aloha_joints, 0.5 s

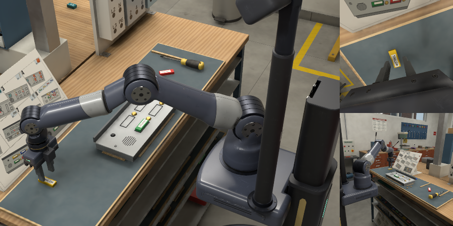R joints -34 68 34 0 78 34, 597 364 54, -1 -1 -100, 0 -100 1, 37. Torso joints 542. Base. Camera -330 1218 1293, 37 -67 -64, -88 -47 -2
[-0.596, 1.193, 0.591, -0.001, 1.369, 0.600, 0.33, 0.542, 0.000, 0.000, 0.000]

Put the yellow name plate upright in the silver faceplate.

[-0.599, 1.205, 0.587, -0.001, 1.351, 0.601, 0.33, 0.542, 0.000, 0.000, 0.000]
